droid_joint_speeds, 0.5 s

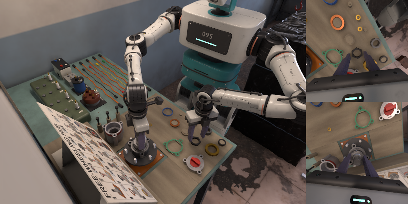R joints 84 -1 -87 48 83 -88 80, 573 -8 915, 0 0 -100, 52 85 0, 47. L joints 85 39 -107 122 76 -75 142, 346 137 847, 0 0 -100, -85 53 0, 54. Torso joints 391. Base. Camera 919 358 1602, -56 -47 -68, -65 76 1

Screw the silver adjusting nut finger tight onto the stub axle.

[-0.02, 0.01, 0.04, 0.00, -0.03, -0.01, 0.47, 0.70, 0.00, 0.00, 0.00, -0.01, 0.00, 0.00, 0.00, 0.58, 0.000, 0.000, 0.000, 0.000]
